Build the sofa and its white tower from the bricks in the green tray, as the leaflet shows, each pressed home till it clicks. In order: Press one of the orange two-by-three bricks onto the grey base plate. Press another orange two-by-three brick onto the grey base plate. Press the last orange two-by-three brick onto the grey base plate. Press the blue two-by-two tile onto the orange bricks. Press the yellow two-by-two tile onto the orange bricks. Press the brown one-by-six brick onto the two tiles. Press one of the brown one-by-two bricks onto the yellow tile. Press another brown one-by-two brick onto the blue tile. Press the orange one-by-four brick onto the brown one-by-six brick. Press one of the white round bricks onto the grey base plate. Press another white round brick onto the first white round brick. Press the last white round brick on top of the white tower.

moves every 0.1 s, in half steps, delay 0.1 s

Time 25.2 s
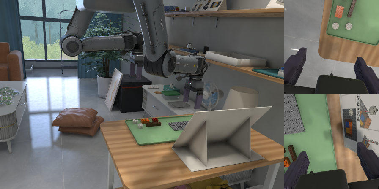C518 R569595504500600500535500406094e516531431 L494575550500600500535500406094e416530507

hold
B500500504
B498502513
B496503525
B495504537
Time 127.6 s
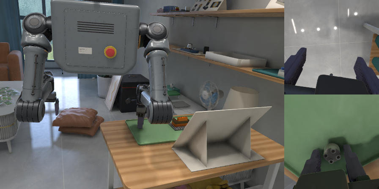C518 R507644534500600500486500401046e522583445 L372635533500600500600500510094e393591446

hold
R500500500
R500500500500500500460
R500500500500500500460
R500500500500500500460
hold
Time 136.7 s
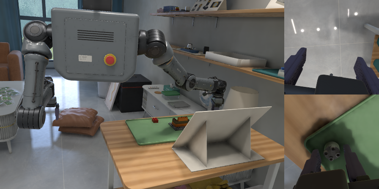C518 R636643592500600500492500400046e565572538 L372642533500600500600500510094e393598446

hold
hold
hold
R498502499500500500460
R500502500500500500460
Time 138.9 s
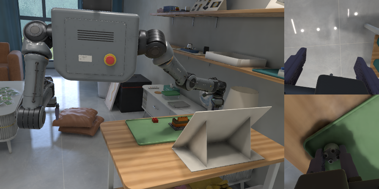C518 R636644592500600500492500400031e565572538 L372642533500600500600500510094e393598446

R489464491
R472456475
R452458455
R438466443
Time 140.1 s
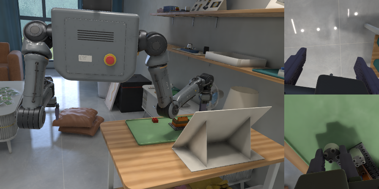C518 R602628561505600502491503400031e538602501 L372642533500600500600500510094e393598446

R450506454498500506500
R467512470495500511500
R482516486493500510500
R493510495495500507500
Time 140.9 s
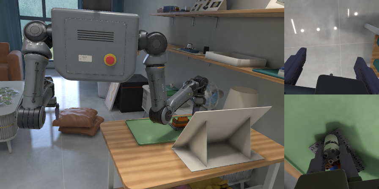C518 R590630550500600500491500400031e529605492 L372642533500600500600500510094e393598446

R502508501
R500508500
R500508500
R500510500
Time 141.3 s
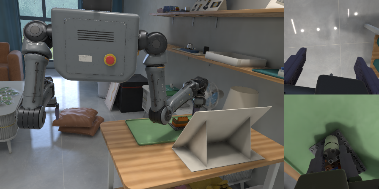C518 R590632550500600500491500400031e529605492 L372642533500600500600500510094e393598446

R500512500
R498516499
R498518499
R498516499
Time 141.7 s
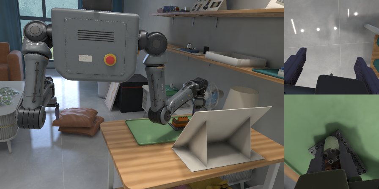C518 R590633550500600500491500400031e528605492 L372643533500600500600500510094e393598446

R498514499500500500500
R498510499
R500504500
R500502500
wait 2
R500502500500500500521
hold
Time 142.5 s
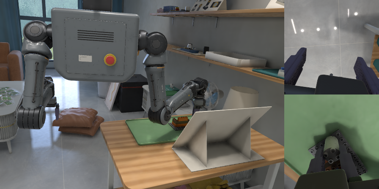C518 R590633550500600500491500400031e528605492 L372642533500600500600500510094e393598446

hold
hold
hold
hold
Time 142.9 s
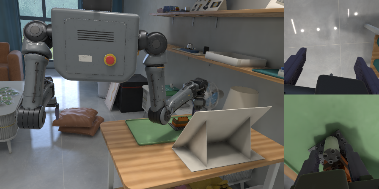C518 R590633550500600500491500400052e528605492 L372642533500600500600500510094e393598446

R500490500502500496500
R502474501504500491500
R511458505508500486500
R528446510511500481500
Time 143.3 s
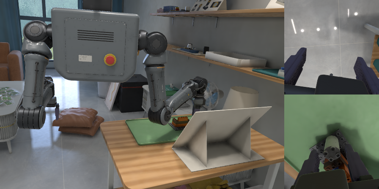C518 R591629551505600502491503400052e529605490 L372642533500600500600500510094e393598446

R547444516508500482500
R562454523505500489500
R567466527
R560478524
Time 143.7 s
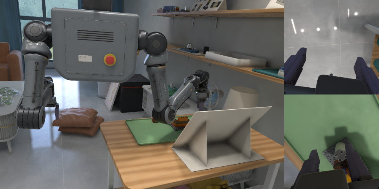C518 R600619554515599507491509401052e535603492 L372642532500600500600500510094e393598446

R545486517498500499500
R530492511
R517496505499500502500
hold
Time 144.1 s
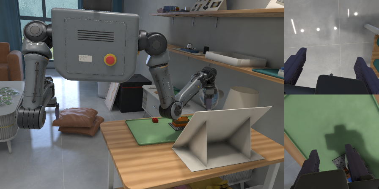C518 R610616558515599507491508401052e543601500 L372642533500600500600500510094e393598446

R502500501
hold
hold
hold
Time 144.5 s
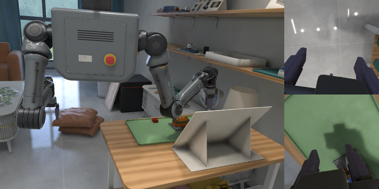C518 R611616558514599507491508401052e543600501 L372642533500600500600500510094e393598446

hold
hold
hold
hold
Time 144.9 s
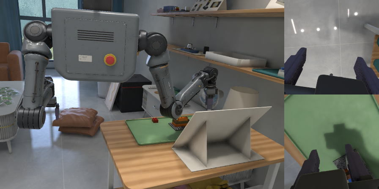C518 R611616558514599507491508401052e543600501 L372642533500600500600500510094e393598446

hold
hold
hold
hold
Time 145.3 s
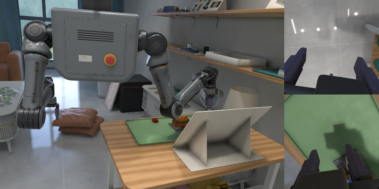C518 R611616558514599507491508401052e543600501 L372642533500600500600500510094e393598446

done
